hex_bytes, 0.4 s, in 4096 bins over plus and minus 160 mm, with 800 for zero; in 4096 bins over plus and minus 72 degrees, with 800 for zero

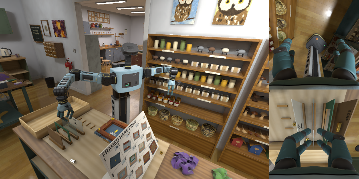R -484 608 761, -1 100 0, -52 0 -86, 15, tips 19 -15 131, 19 15 131, -19 15 131, -19 -15 131. L 400 571 1207, 0 100 0, -26 0 -97, 112, tips 19 66 131, 19 -66 131, -19 -66 131, -19 66 131. Base. Camera 787, 2 42 91, 100 -4 0

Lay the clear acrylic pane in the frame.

80E7F887E7FD809807DE8800800800800800800800800800800800800800800800800800800000800800800800800800800800800800800800800800800
